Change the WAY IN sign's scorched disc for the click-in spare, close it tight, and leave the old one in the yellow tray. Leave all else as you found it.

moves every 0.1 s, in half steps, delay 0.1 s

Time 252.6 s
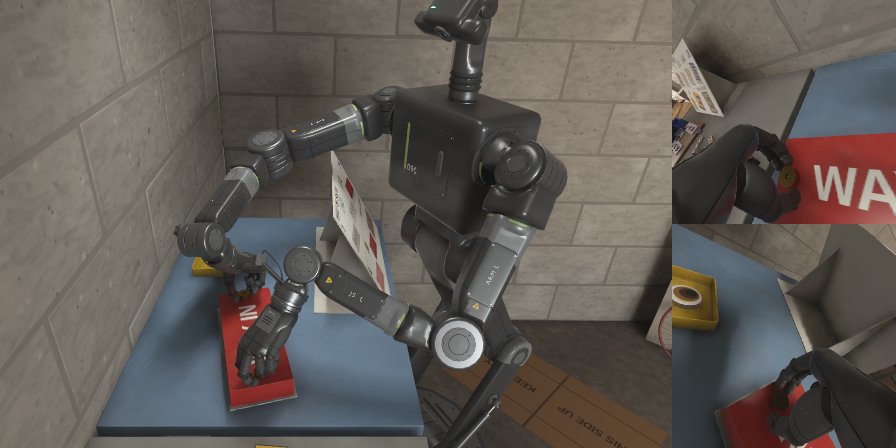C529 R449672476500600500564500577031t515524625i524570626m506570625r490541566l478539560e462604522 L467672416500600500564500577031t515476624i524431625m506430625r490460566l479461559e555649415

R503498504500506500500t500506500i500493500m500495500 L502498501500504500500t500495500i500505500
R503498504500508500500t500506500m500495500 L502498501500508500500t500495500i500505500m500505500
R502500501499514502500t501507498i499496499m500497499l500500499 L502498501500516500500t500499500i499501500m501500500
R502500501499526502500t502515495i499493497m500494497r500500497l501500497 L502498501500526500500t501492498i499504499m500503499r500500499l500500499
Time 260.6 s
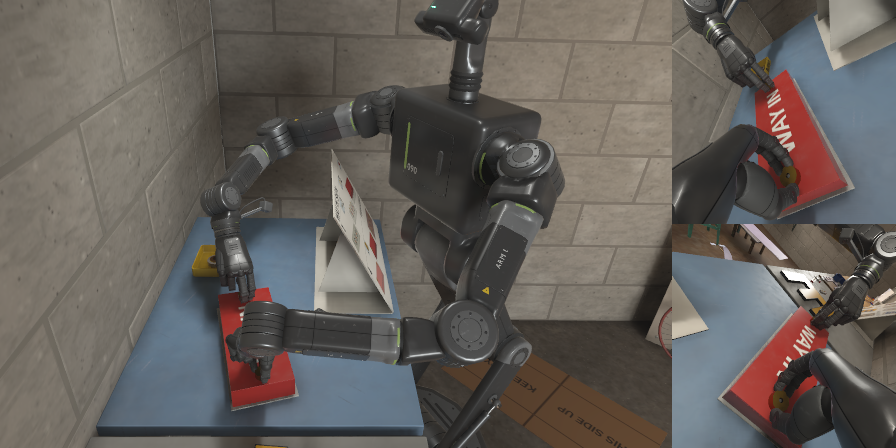C529 R449672476500600500539500408019t515530624i524563625m506564625r490543556l478542551e461610569 L467673416500600500540500408018t516470624i523436625m506439624r490457556l478458550e550627393

R504496500500526500500 L502496501499526502500
R504496500500540500500 L502496501499540502500
R503496499500548500500 L502496501500548500500
R503496499500552500500 L502496501500554500500
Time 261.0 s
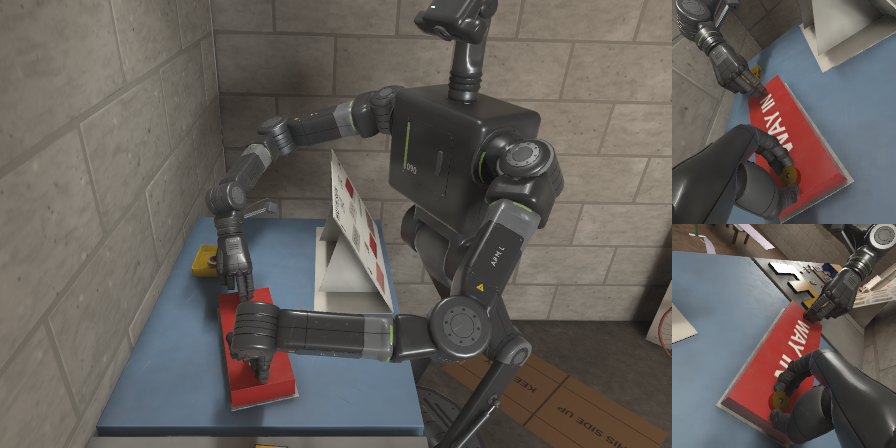C529 R449672476500600500525500403019t514529624i524562625m507564625r490543556l478542551e462609572 L466673416500600500526500404017t517470623i523436625m506439624r490457556l478458550e546626395

R502498501500552500500 L502496501500554500500t496484495
R502498501500542500500 L504496500498542499500
R503498499500486500500 L503498499500486500500
Lt494484494i500512496m500503498
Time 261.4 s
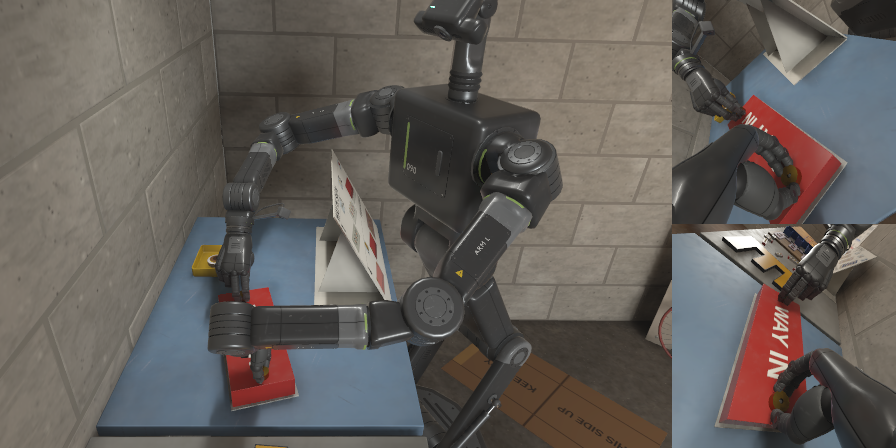C529 R449672476500600500493500400019t513529624i524562625m507564625r490543556l478542551e463609575 L466672416500600500493500400017t518470624i523435625m505440624r490457556l478458550e537621399

Rt505512497i498496498m499493497
hold
hold
R503496499500512500500t503513496
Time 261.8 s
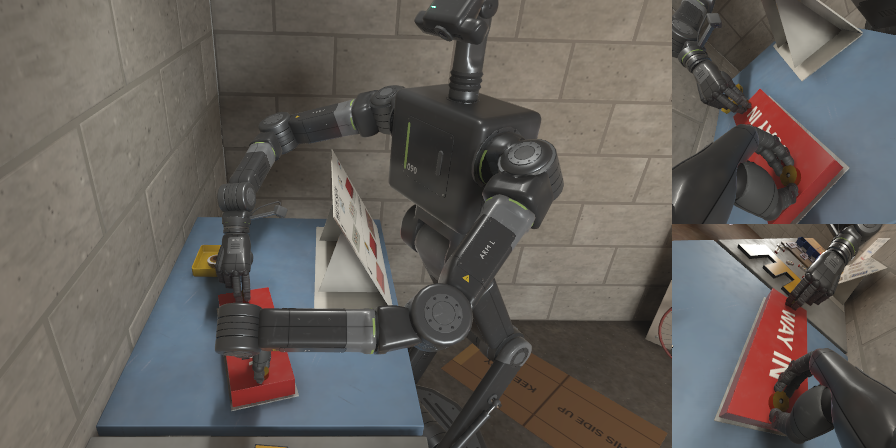C529 R449672476500600500505500400019t515529624i523563625m506564625r490543556l478542551e462608574 L466673416500600501506501400017t515469623i525435625m505439624r490457556l478458550e540623397

R503496499499526502500t503515495i499494498m500493497
R502496501499542502500t503517495i499493498m500492497
R502496501500548500500t504518494m500491496
R500496500500542500500m499490496
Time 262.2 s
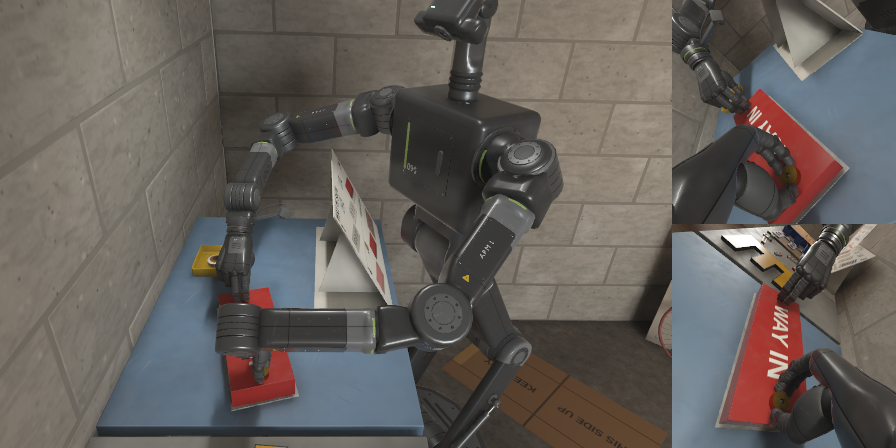C529 R449672476500600500491500400019t514530624i523562624m507564625r490543556l478542551e463609575 L466673416500600501506501400017t515469623i525435625m505439624r490457556l478458550e540623397

R500496500500530500500
R500496500500524500500
R500496500500522500500
R502498501500494500500 L502498501500500500500
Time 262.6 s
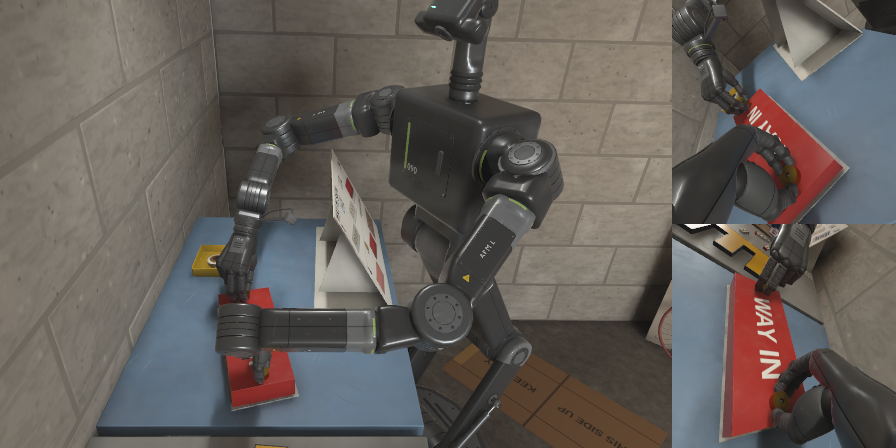C529 R449672476500600500468500405018t512530623i523562625m506565625r490543556l478542551e464611576 L466673416500600501506501400017t515469623i525435625m505439624r490457556l478458550e540623397

hold
Rt508517495
hold
hold
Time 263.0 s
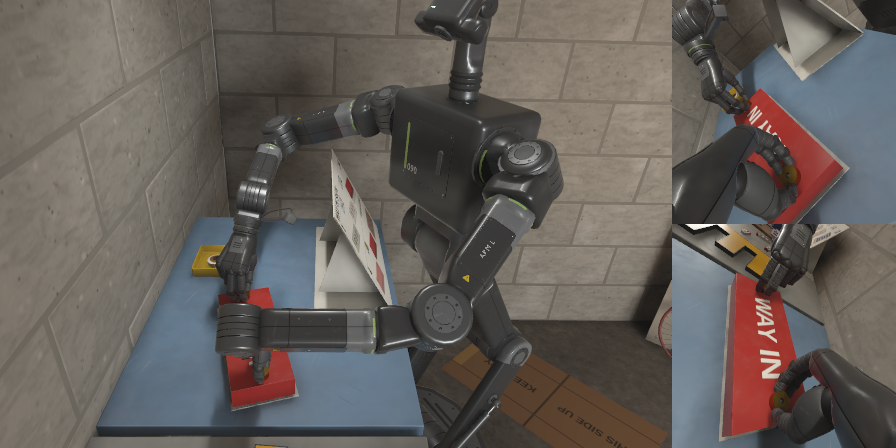C529 R449672476500600500471500404018t514530624i524562625m506564625r490543556l478542551e464610576 L466673416500600501507501400017t515469623i525435625m505439624r490457556l478458550e540623397

R503498499500500500500t503510498i499496499m500494498
R501496498499498502500t500501500i500499500m500499500
R500496500499496502500t500499500i500501500m500501500
R500498500500490500500t500499500i500502500m500502500
R502498501501466498500t500499500i500503500m500502500e485466490
R502498501500442500500t500498500i500503500m500503500e477446480
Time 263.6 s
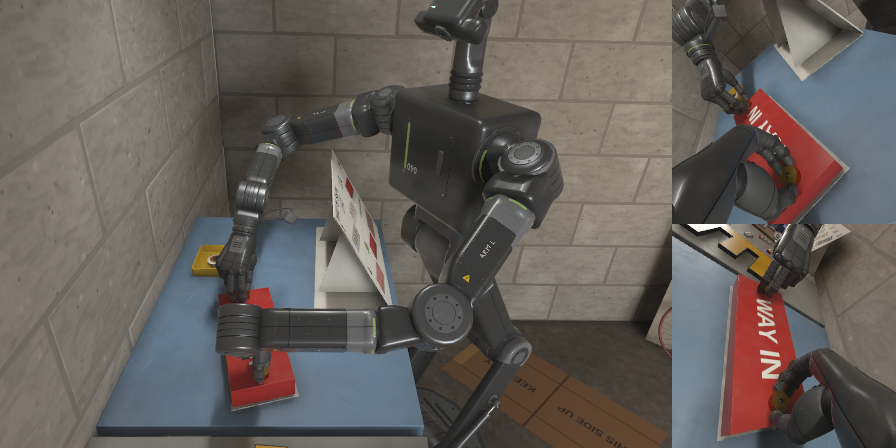C529 R449672476500600500474500403022t513528624i524564625m506566625r490543556l478542551e464610576 L466673416500600501507501400017t515469623i525435625m505439624r490457556l478458550e540623397

R499498502500428500500t500497499i500503500 Lt498484495i497512496m501504499
R500498500500422500500
R503498499500418500500t501499500m500501500r500499502l500499501
R503498499500412500500
